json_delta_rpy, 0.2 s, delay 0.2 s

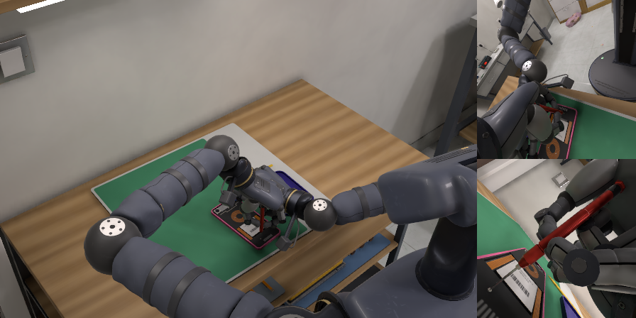R 608 68 836, 73 24 -64, 46 51 73, 0, tips 35 65 102, 20 42 63, 5 40 64, -10 38 59, -22 37 55. L 469 72 852, 3 5 -100, 41 91 6, 0, tips 17 -34 106, 19 -54 108, 6 -45 63, -10 -43 56, -22 -42 51. Base. Camera -283 470 1796, 69 -31 -66, -39 -92 2

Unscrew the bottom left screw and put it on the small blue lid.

{"left": {"position": {"x": 0.6, "y": 0.1, "z": -1.1}, "rotation": {"roll": 0.0, "pitch": 0.0, "yaw": 3.9}, "index": {"index_x": -0.1, "index_y": 0.8, "index_z": -1.0}}}
